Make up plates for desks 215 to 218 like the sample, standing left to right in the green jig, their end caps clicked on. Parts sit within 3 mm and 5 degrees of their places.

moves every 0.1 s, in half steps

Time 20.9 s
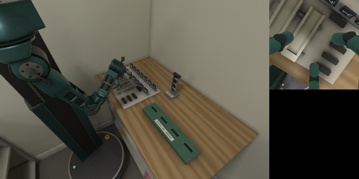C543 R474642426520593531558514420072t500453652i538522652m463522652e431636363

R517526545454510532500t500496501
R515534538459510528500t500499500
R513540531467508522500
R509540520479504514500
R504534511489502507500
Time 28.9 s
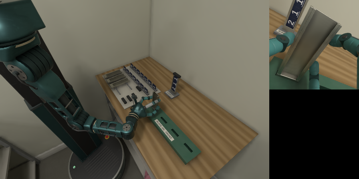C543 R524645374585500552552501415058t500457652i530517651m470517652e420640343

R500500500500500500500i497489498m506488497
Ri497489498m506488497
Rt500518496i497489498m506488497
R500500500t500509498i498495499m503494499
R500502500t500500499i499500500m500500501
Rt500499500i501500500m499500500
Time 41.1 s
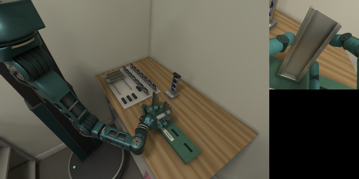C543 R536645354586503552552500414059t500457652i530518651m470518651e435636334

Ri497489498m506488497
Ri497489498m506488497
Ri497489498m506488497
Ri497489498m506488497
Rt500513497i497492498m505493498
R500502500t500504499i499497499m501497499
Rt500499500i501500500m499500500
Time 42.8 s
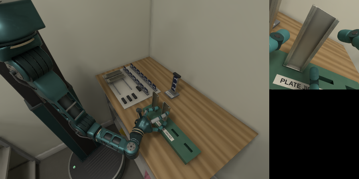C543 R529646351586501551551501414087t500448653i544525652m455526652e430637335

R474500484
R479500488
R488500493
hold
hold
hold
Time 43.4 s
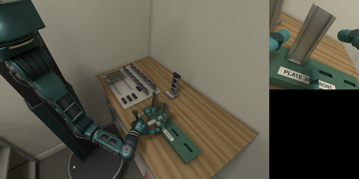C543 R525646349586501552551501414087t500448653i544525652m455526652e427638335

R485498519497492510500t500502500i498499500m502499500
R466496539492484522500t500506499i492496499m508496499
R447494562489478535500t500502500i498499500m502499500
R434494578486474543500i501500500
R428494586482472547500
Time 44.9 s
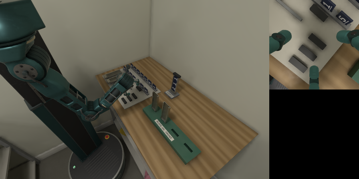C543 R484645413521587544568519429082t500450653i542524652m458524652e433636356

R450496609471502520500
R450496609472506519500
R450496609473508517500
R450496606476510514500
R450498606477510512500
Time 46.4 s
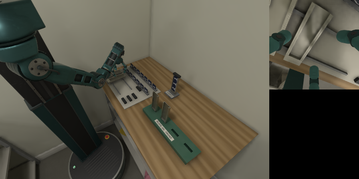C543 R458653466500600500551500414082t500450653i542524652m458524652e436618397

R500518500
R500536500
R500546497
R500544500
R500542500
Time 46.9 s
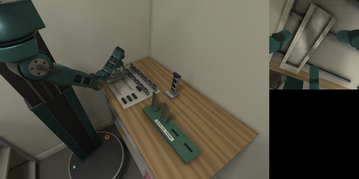C543 R458661466500600500551500414082t500450653i542524652m458524652e435620395

R500536500
R500528500
R500520500
hold
R500504500
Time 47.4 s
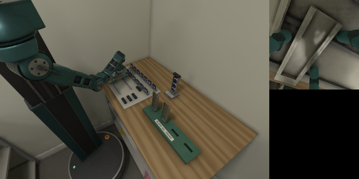C543 R458668466500600500551500414082t500450653i542524652m458524652e434621394

hold
hold
Rt500503500i498499500m502499500
Rt500508500i493496500m507496500
Rt500512500i490494500m510494500
Rt500502500i497498500m503498500
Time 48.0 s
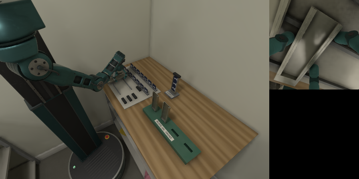C543 R458668466500600500551500414069t500457653i537521652m463521652e434621394

Rt500506499i492496499m507496499
Rt500511497i487492497m512493497
Rt500514496i484491495m515491495
Rt500514496i488493496m513493496
Rt500518495i487492496m513492496
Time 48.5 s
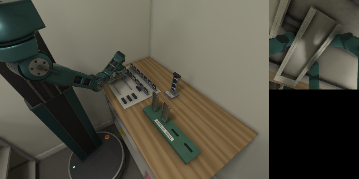C543 R458668466500600500551500414059t500457652i531518651m470517651e434621394

Rt500517496i489493497m510493497
Ri490492497m509493497
R498496499i490492497m509493497
R501476496i490492497m509492497
R504454488501500498500i490491497m509492497
R516438467504498498500i491491497m508491497
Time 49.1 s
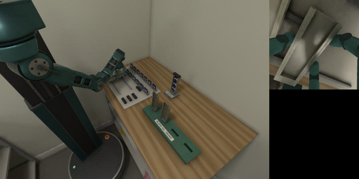C543 R459662464501600501552500414058t500457652i530517651m470517651e434621394

R528438440506496499500i491491497m508491497
R541452418507496498500i492490497m508491497
R547470404510496498500i492490497m507490497
R548484400512494494500i492489497m507490497
R548488397516494493500t500518496i493489497m507489497
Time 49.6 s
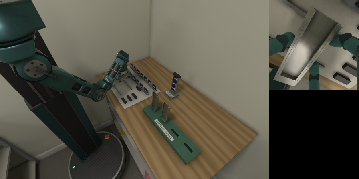C543 R470652442504599511556507417058t500457652i530517651m470517651e437628381

R548488397519494490500i493489497m507489497
R548488397521496486500i493489497m506489497
R546488399521498484500i494489497m506489497
R546490399521500484500i494489497m506489497
R546490399521502481500i494488497m505489497
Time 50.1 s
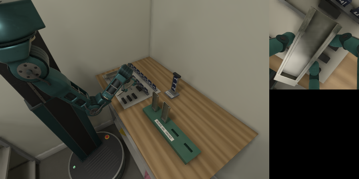C543 R482649415517594531559516421058t500457652i530517651m470517651e435635362

R548488400522504479500i494488497m505489498
R548488400522506476500i495488498m505489498
R547488401520508475500i495488498m505488498
R545490400519510474500i495488497m505488497
R547490401519510474500i495488497m505488497
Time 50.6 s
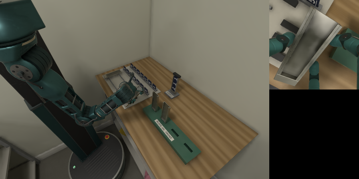C543 R495646389539579547558518420058t500457652i530517651m470517651e428639348

R547488401517510473500i495488497m505488497
R549488401513510472500i495488497m505488497
R553488404511510470500i495488497m505488497
R556486406511510470500i495488497m505488497
R557486407510508469500i495488497m505488497
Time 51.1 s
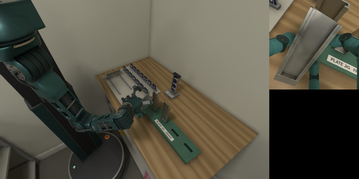C543 R509642364562559552556514418058t500457652i530517651m470517651e427639340

R560486410507506469500i495488497m505488497
R563486412507504469500i495488497m505488497
R565486414506504471500i495488497m505488497
R571486416501502473500i495488497m505488497
R578486427499500473500i495488497m505488497
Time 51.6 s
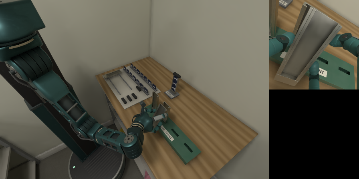C543 R527638341576538553556503417058t500457652i530517651m470517651e436634329

R587490444498498477500i495488497m505488497
R593494465498500480500i495488497m504488497
R587498488498502483500i495488497m504488497
R573504508497504487500i495488498m504488498
R556504517499504492500i495488498m505488498
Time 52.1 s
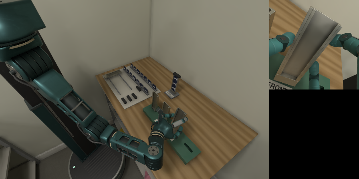C543 R549637336581526552556493417058t500457652i530517651m470517651e453623322

R539500516499504494500i495488498m505488498
R519498508i495488497m505488497
R506500502i495488497m505488497
Ri495488497m505488497
Ri495488497m505488497
R499500502i495488497m505488497
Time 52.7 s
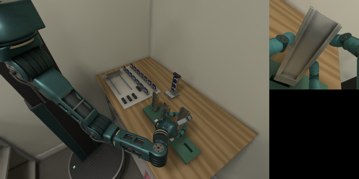C543 R553637337582525551555492417058t500457652i530517651m470517651e456621322

R497508503500502500500i495488497m504488497
R497514503497502500500i495488497m504488497
R497514503i495488497m504488497
R500512500i495488497m505488497
R500510500i495488497m505488497
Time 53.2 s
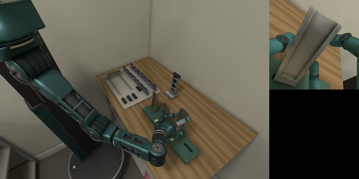C543 R553640338583526550554491416058t500457652i530517651m470517651e455622323

R501506498i495488497m504488497
R505506504i495488497m504488497
R508504506i495488497m504488497
R501502506504500498500i495488497m504488498
R490504502508502493500i495488497m504488498
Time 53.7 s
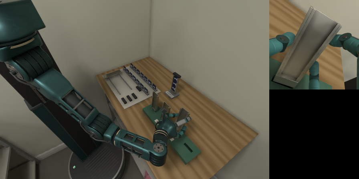C543 R553641339583524551554492416058t500457652i530517651m470517651e456622323

R482510493514502489500i495488497m504488498
R480510484519502482500i495488497m504488498
R479516478522500482500t500517496i487493496m513493496
R484518479520500485500
R490514484514500489500
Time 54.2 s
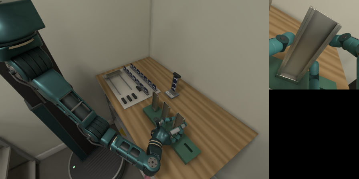C543 R549644335585506552552498415057t500457652i529517651m471517651e453622320

R493510489509500495500
R495504493504500498500
hold
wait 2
R500502500t500509498i494497498m506497498
Rt500501500i500500501m499500500
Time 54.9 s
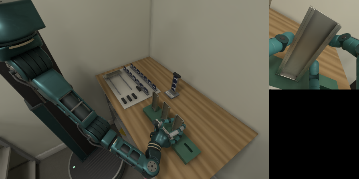C543 R548645333585501552552500415057t500456652i529517651m471516651e454621319

R500502500t500499500i501501500
R498502499t500499500i502501500m498501500
R497502500t500499500i502501500m498501500
R496502499t500498500i502501500m497502500
R493500499t500492500i512507501m488507501
R487500497t500491500i513508501m483510501
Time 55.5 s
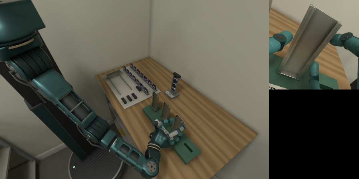C543 R547646333585501552552500415068t500451653i534519652m466520652e454621319

R479500494t500495500m488507501
R475498490t500501500m495503500
R471498484501500498500
R471500482
R474502484
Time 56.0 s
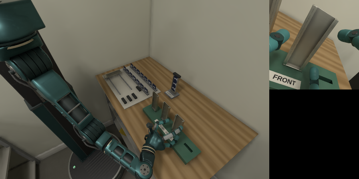C543 R541646330585501552552500415087t500448653i544526653m455526652e448626319

R479500488
R487500494
hold
R500500500
hold
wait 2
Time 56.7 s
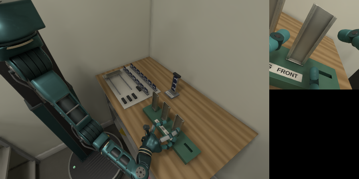C543 R538646328585501552552500415087t500448653i544526653m455526652e445627319

R493484515499494507500t500501500i499499500m501499500
R481466533496490515500t500505499i494496499m507496499
R467452556492486522500t500502500i499499500m502499500
R458448574492484529500t500504500i495497500m505497500
R453454586491484534500t500499500i502501500m498501500
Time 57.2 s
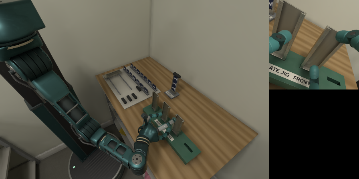C543 R532638339579516559559505419080t500451653i541524652m459524652e440632325

R448466592489486535500m499501500
R447474594489488535500t500499500
R447476594491488534500
R447478596489490532500
R447478596488490531500
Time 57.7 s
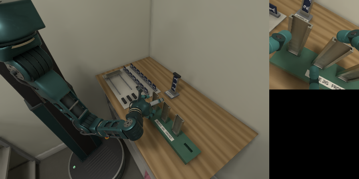C543 R518631364563545563564516424082t500451652i543525652m458524652e436635335

R447480596489490530500
R446482595489490530500
R446484595487490528500
R446484595486490527500
R446484595487490526500
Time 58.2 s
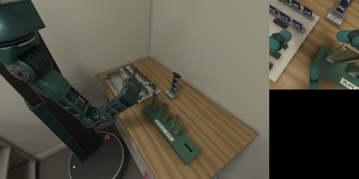C543 R503627389544567560564524427082t500451652i543525652m458524652e439635344

R446484595487490526500
R447484596485492524500
R446486598484492523500
R446486598485492521500
R447486596485494521500
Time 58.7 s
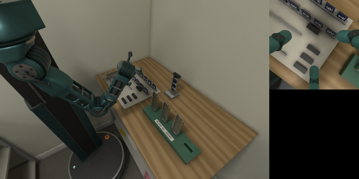C543 R488624415523582552564527428082t500451652i543525652m458524652e445631359

R447484596484496520500
R446484598482498519500
R446484598482500516500
R446484598480500515500
R445484597479502514500
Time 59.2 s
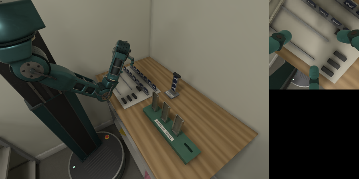C543 R474620440508593536560525424082t500451652i543525652m458524652e448623380

R445486597476504511500
R445484597474504510500
R445482597474504507500
R443482595473504504500
R444484591474504500500
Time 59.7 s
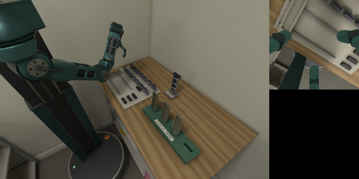C543 R459616465501599512556510418082t500451652i543525652m458524652e443607404

R451486579480506499500
R459488567487506500500
R472490550494506501500
R482492535499506502500
R492496516
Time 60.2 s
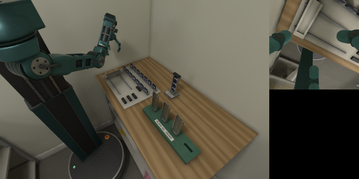C543 R449613481500600500551500414082t500451652i543525652m458524652e436594417

R498500506
hold
hold
hold
R501506498e500506500
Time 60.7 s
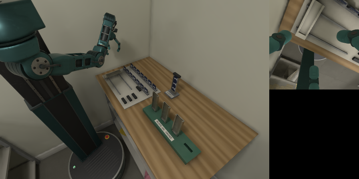C543 R448613482500600500551500414082t500451652i543525652m458524652e436594417

R501518498e500518500
R500532500e500532500
R500542500e500542500
R500552500e498548499
R500552500e500548497
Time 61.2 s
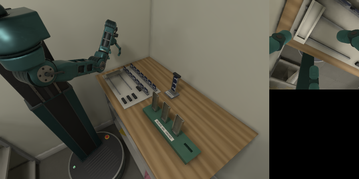C543 R448624482500600500551500414082t500451652i543525652m458524652e436603417

R498544499e500542500
R498540499e500540500
R500538500e500538500
R500536500e502536501
R500534500e502536501
